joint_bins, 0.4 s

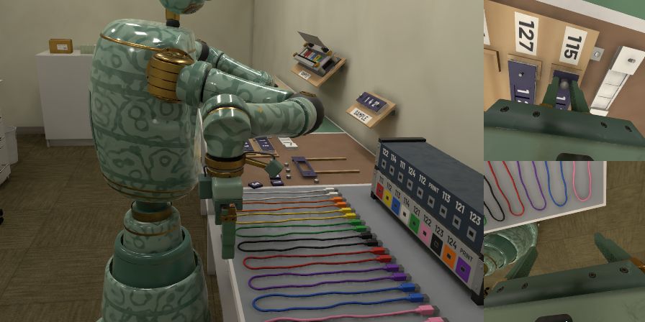R joints 87 19 90 120 55 122 -1, 159 -580 159, 0 0 -100, 0 -100 0, 110. L joints 87 75 -101 100 106 -82 -40, 429 443 41, 0 0 -100, 100 -1 0, 23. Torso joints 304. Base. Camera 75 -1277 557, 15 93 -34, 99 -15 3

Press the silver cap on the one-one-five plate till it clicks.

128 128 128 128 128 128 128 255 132 131 131 131 133 120 130 53 128 128 128 128
